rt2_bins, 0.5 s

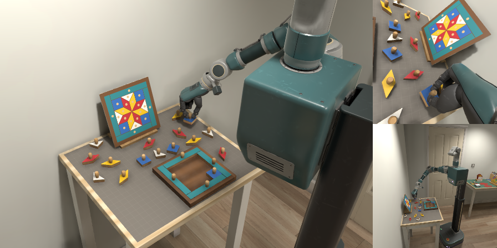R 520 -306 57, 0 0 -100, 81 59 0, 2, tips 15 33 124, 16 56 126, 6 43 68, -9 40 61, -21 39 55. Camera -163 673 923, 46 -65 -61, -80 -60 3

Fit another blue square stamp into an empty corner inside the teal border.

0 98 160 149 127 129 110 254 128 128 128 128 128 128 128 128 125 127 129 127 128 129 126
